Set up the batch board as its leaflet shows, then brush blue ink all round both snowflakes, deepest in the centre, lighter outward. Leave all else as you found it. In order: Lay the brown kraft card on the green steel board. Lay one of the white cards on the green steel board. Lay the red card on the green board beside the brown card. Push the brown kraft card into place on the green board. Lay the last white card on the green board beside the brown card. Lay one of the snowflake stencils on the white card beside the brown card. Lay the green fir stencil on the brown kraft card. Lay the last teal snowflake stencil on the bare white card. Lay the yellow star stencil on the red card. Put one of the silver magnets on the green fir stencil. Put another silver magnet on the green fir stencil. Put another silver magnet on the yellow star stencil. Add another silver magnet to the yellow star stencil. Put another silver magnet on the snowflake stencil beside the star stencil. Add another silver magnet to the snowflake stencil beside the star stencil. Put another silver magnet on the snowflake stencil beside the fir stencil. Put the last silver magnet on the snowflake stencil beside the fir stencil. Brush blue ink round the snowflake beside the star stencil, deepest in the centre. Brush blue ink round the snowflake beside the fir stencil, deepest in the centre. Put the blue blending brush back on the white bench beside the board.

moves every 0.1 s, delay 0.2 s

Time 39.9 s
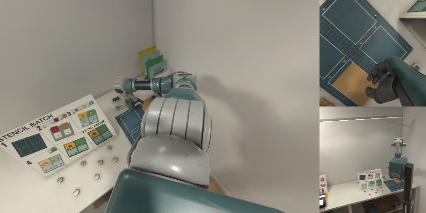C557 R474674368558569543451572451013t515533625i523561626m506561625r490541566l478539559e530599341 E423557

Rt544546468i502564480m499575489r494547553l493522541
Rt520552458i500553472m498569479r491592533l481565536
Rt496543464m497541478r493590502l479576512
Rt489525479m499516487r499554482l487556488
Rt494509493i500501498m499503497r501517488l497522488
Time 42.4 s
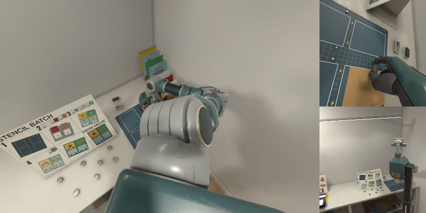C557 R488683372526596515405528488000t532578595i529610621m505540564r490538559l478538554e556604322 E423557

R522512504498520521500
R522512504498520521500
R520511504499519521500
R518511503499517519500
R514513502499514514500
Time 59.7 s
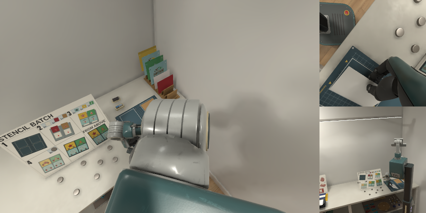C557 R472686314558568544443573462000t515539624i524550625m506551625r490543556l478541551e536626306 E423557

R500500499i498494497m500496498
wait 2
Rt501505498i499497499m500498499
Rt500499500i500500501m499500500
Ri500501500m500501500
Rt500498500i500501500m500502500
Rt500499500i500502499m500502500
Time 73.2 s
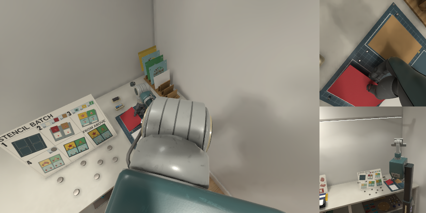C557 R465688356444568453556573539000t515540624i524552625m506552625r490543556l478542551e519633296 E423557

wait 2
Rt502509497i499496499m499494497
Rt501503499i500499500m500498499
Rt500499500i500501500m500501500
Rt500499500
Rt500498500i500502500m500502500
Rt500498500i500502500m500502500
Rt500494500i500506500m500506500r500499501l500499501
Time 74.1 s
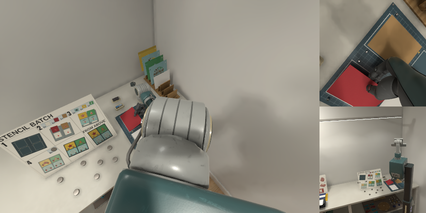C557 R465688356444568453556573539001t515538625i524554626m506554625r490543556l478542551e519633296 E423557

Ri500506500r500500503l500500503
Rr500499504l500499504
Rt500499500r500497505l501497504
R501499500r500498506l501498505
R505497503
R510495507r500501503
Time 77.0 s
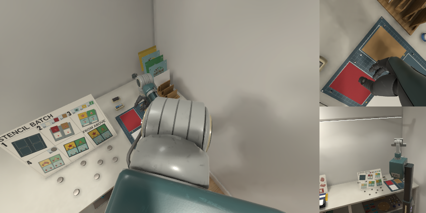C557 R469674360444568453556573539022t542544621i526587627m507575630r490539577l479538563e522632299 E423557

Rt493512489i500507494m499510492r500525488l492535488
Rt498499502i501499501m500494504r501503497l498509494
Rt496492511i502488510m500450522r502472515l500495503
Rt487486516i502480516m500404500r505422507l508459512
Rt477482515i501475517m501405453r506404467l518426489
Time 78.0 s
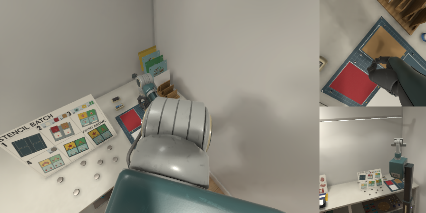C557 R469674360444568453556573539000t534580596i529611621m506540569r490536566l478536564e522632299 E423557

R502502499504500495500l500500499
R504505499508500490500
R505508498512500485500
R506511498515500481500
R507513498517500479500
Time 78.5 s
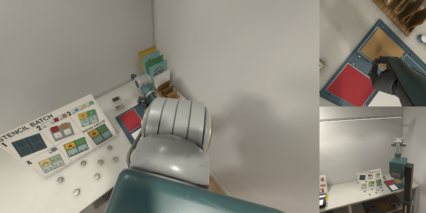C557 R470675360448574457560567543000t533578595i529609621m506540564r490537559l478537554e523632298 E423557

R507514498518500478500e505499500
R507515498518500478500
R507516498518500478500
R507516498518501478500
R506515498518501478500
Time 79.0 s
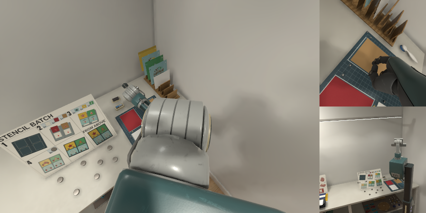C557 R475683361480596481578527557000t533578595i529610621m506540564r490537559l478537554e525632297 E423557

R506514498517500480500
R505514498514500483500
R504517498510500488500
R502518499506500493500
R501513499
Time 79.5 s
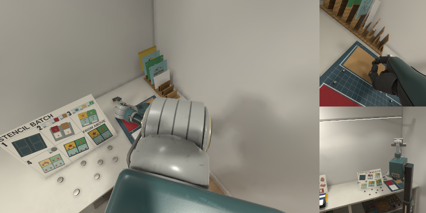C557 R479691361515598510579482558000t533578595i529610621m506540564r490537559l478537554e520633297 E423557

R501505499
hold
hold
R501500499
R501502499
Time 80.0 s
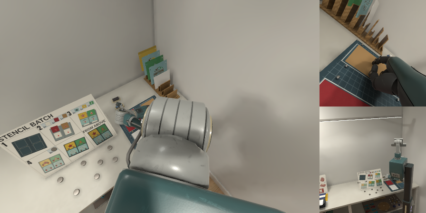C557 R480696361522596515578474557000t533578595i529610621m506540564r490537559l478537554e517633296 E423557

R501503499
R500502499
R500501499
hold
hold
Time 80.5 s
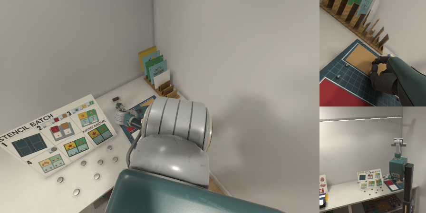C557 R480697361521597515578474557000t533578595i529610621m506540564r490537559l478537554e517633296 E423557

hold
R500500499i500499501
R500501499
Ri500499501
R501501499
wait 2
R500500500i500499500
R498500501
R497500502i500498500
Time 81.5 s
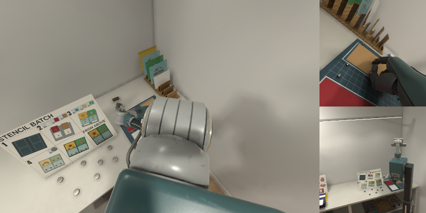C557 R480698362522596515578473557000t533578595i529611621m506540564r490537559l478537554e517633296 E423557

R497500501i500498501
R498500500
Ri500497501
hold
hold
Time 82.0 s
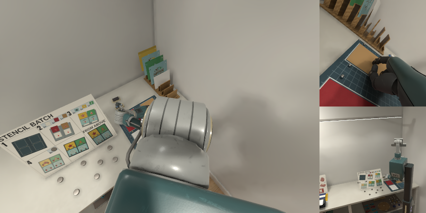C557 R479698362522596515578474557000t533578595i528611621m506540564r490537559l478537554e515633297 E423557

R500495499
R500489499i501497502
R501482499e507498505
R502479499i500501500
R501485499
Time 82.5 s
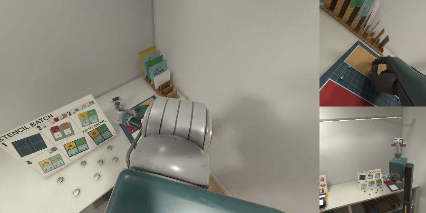C557 R479695362521597515578474557000t533578595i529608622m506540564r490537559l478537554e516633297 E423557

hold
hold
hold
R500490499
R501480499
R501476499
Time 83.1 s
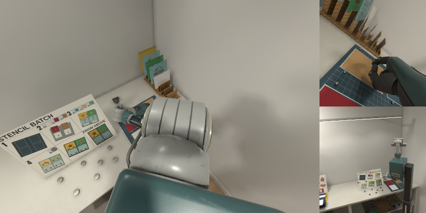C557 R479690362521597515578474557000t533578595i529609622m506540564r490537559l478537554e518633298 E423557

R501481499
R500489499
hold
hold
hold
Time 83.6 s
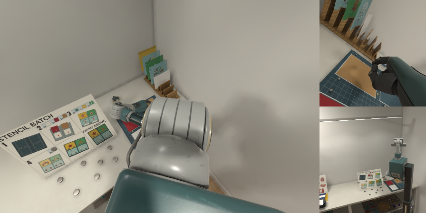C557 R479682362521597515578474557000t533578595i529609622m506540564r490537559l478537554e520632299 E423557

Rt500498502
Rt499484516i498499501m500499512
R501499499t494458530i497498502m499510540r500501501l500501501
Rt489432528i496497502m500541557r500501503l501501503
Rt486428513i497497502m500564546r500502506
Rt487451500m501556520l501501504
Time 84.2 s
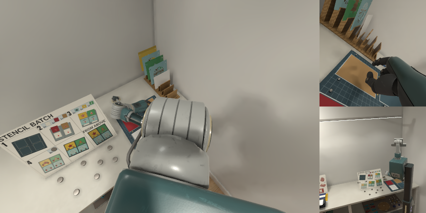C557 R479682362521597515578474557008t530552618i527609623m506541592r490538560l478538555e520632299 E423557

Rt492474495
Rm501511499
Rt499495499r500501501
hold
hold
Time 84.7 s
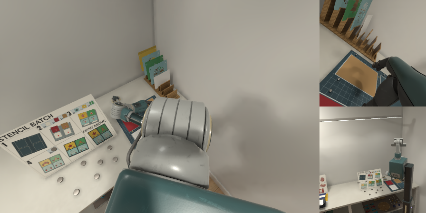C557 R479682362521597515578474557096t515489623i524604625m506606625r490540565l479539559e520632299 E423557

hold
R501495504497496502500t500507502i500498501m500498500
R501488511493491505500t500513502i500492501m500492500
R503478519489486509500t500516501i500489500m500488500
R504471524487483511500i500489500m500488500e527487521
R503466527485480512500t500509499i500491499m500488500
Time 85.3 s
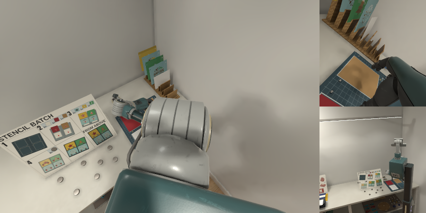C557 R479679365516598510574481564088t515497625i524598626m506601625r490540566l479539560e523631300 E423557

R502464528484479512500t500511500i500489500m500488500
R502464529484479513500t500514500i500489500m500488500
R502464529484479513500t500513500i500488500m500488500
R502464528484479513500t500510500i500488500m500488500
R501465528485479513500t500509500i500488500m500488500
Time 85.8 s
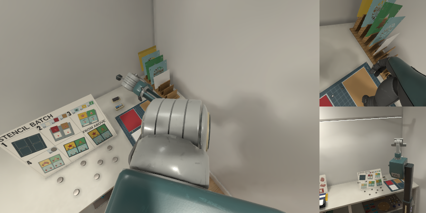C557 R479662378495599485548515586051t515516624i524581626m506582625r490540566l479539560e533624311 E423557

R501465528485479513500t500509500i500489500m500488500
R502466529485478513500t500501499i500498499m500498499
R504467531488477512500t500507499i499496499m500496499r500500498l500501498
R506470531492478511500t500502500i500498500m500498500r500500501l500501500
R505480520496485508500t500502500i500498500m500498500r500500501l501500500
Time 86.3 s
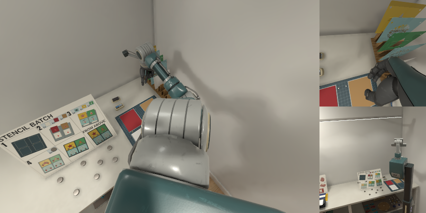C557 R479645392485588455507546588026t515526624i524567625m506568625r490540566l479539560e534614326 E423557

Rt500505499i500497500m500496500r500500499l500500499
Rt500499500i500501500m500499500r499500500l500499500
Rt500504500i500499500m500498500r500500499
Rt500498501i500501500m500501500r500500501
hold
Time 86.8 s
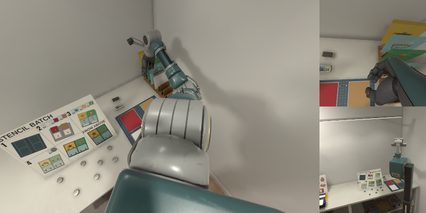C557 R481638399485584448488550585018t515531624i524564625m506564625r490540565l478539559e532606334 E423557

hold
hold
R500500498
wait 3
R509497510508492503500
R518496521516485506500
R524500524522483506500
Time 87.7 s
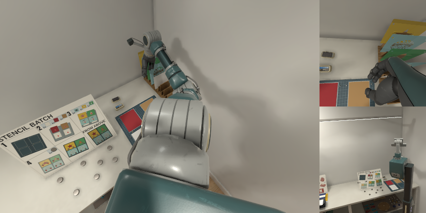C557 R481639399485584448488550586020t515530624i524564625m506564625r490540566l478539559e532606334 E423557

R524506519525487505500
R523509516527489504500e521514475
R523510515527490504500
R524511516527489504500
R524512516527490504500
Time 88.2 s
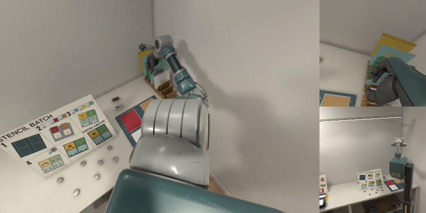C557 R491641410487597478464516592020t515530624i524564625m506564625r490540566l478539559e541610326 E423557

R523512515526491504500
R521511513524491504500
R517509511520493503500
R512507508515495502500
R506503504
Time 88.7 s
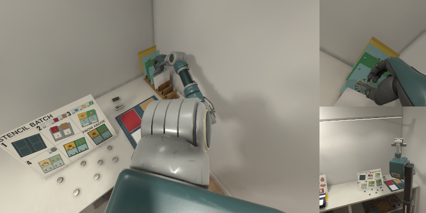C557 R502646420480596519449473582020t515530624i524564625m506564625r490540566l478539559e546617314 E423557

R501501500503499500500
R499499499
hold
hold
hold
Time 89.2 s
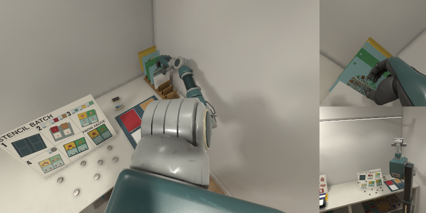C557 R506648423478592531446461575020t515530624i524564625m506564625r490540566l478539559e547618311 E423557

hold
R498498499
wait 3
Rm500501501
hold
R502501497
R508504494
R511505493499500500500
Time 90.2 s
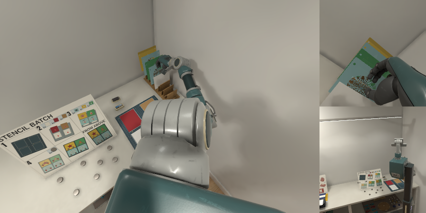C557 R506648423478592531446462575020t515530624i524564625m506564625r490540566l478539559e547618311 E423557

R507503495
hold
hold
hold
hold
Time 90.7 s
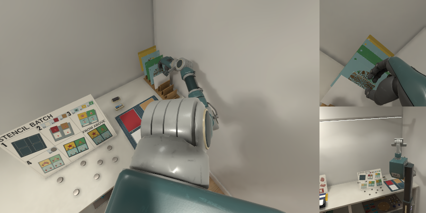C557 R509649422478593531446462575020t515530624i524564625m506565626r490540566l478539559e548618310 E423557

R498507499
R498515500500501500500
R498519500
R499516499
R500515498
R501513497
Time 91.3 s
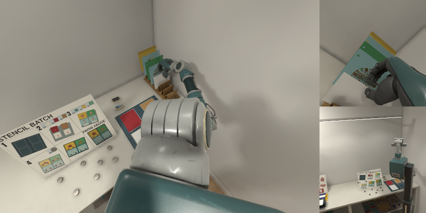C557 R508654422478593530446462575020t515530624i524564625m506565626r490540566l478539559e546619310 E423557

hold
R500502498
hold
hold
R499499499t500505500i500496501m500494500
hold
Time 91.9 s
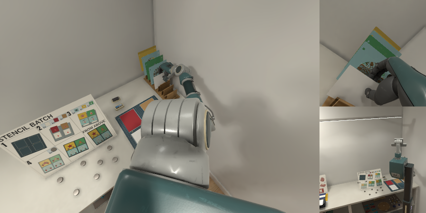C557 R509660421478593531446462575020t515530624i524564625m506565626r490540566l478539559e545620309 E423557

Rt500505500i500495500m500494500
Rt500505500i500493500m500494500
Rt500504500i500494500m500494500
Rt500505500i500494500m500494500
Rt500505500i500494499m500495499
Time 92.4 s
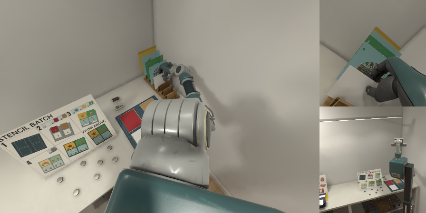C557 R509660421478593531446462575008t515536625i524559626m506557626r490540566l478539559e545620309 E423557

Rt500502500i500496499m500498499
Rt500505498m500497498
Rt501509496i499497498m499496497r500500497l501501498
Rt501512495i498495498m499494497
Rr500500497l501501497
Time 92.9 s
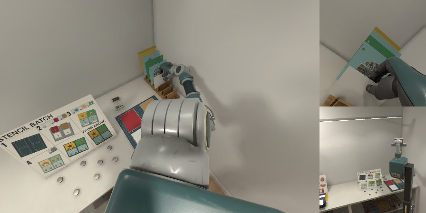C557 R509660421478593531446462575000t515539625i524552626m507552625r490540566l479539559e545620309 E423557

R500494498r500500497
R501486496l500500498
R505478491r500500497l500500498
R510475484
R512472481r500501497l500501498
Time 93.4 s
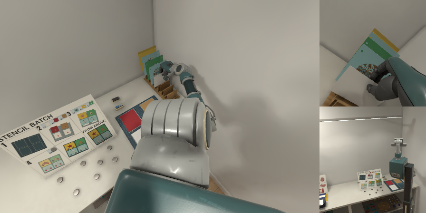C557 R509656421478593531446462575000t515540624i523552625m506552625r490540561l479540555e546620308 E423557

R510467484
R506465485500498498500m500496498r500501498l500501498
R502465482499495495500
R499473472498490491500r500501498l500501498
R496483461498484486500
